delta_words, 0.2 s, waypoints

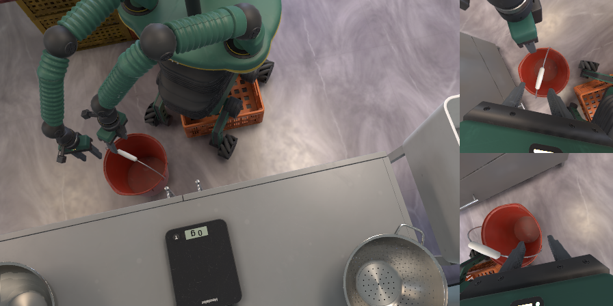R -572 1462 410, 15 98 -11, -98 14 -11, 56. L -425 1334 426, -8 98 -17, 42 19 89, 56. Camera 1857, -1 96 28, 100 1 0

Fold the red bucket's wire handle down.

R left 2 down 5 tipaway 0 L left 3 down 3 away 2 tipaway 0
